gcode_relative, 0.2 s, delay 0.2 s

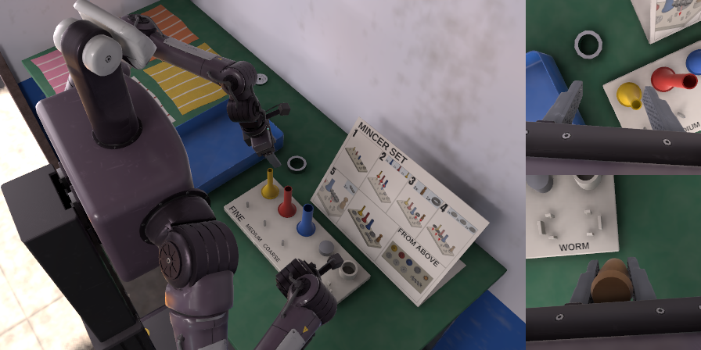R 316 -250 133, 34 4 -94, 11 -99 0, 32. L 458 155 165, 36 -11 -93, -40 -92 -5, 71. Base. Camera -35 -602 1267, 31 51 -80, 85 -53 -1

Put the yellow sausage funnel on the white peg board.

T1 G91 G1 X0.0 Y0.0 Z0.0 A0.0 B0.0 C0.0 S26.4
T2 G91 G1 X22.6 Y7.4 Z-1.6 A1.6 B4.2 C-6.0 S81.0
